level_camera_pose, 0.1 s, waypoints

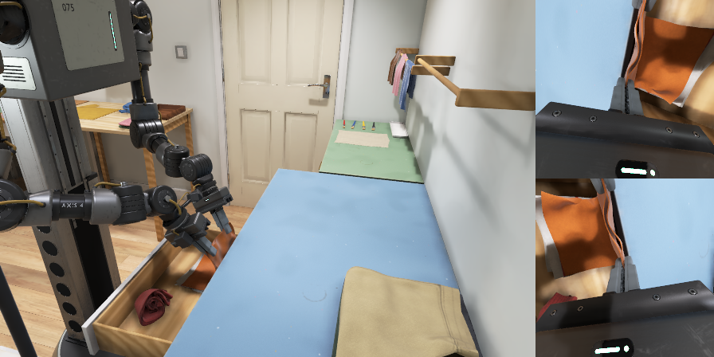R -154 578 764, 55 82 13, 82 -52 -24, 3. L -124 579 873, 42 84 -34, -82 51 24, 3. Base. Camera 1410, 0 42 91, 100 0 0
R462645441555582513582448476003 L469645468542584466418551524003 B500500500

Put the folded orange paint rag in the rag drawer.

R462650442556582513582447477003 L469651469539586466416548527003
